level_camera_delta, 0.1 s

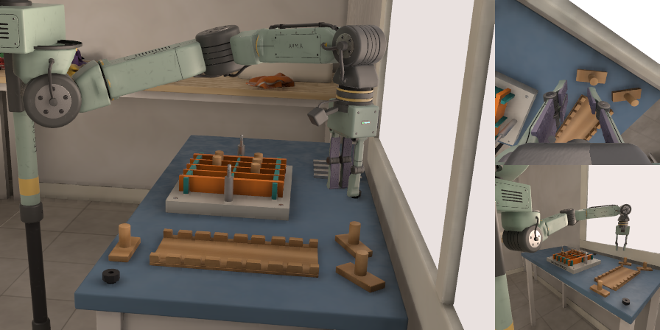R 192 353 1085, -1 100 1, 40 1 -91, 35. Base. Camera 468, 1 29 96, 100 -4 0

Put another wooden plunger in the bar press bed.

R516515471499508499500 B500500500
